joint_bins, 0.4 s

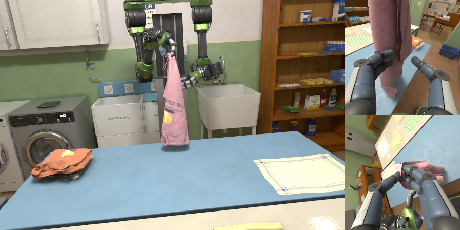R joints -18 6 139 21 -65 138, 563 -37 1363, 74 16 -65, -35 -74 -57, 0, tips 0 -6 145, 12 6 147, -12 3 147. L joints 1 -2 108 80 -102 25, 504 8 1193, 52 -80 -30, -84 -54 0, 38, tips 0 28 145, 12 -27 146, -12 -27 146. Torso joints 837. Base. Camera 1842 -119 1458, -95 6 -31, 8 100 -6

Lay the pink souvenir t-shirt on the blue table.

128 128 128 128 128 128 0 128 128 128 128 128 128 128 128 128 117 132 121 125 139 128 77 128 128 128 128 128 128 128 128 128 128 128 128 128
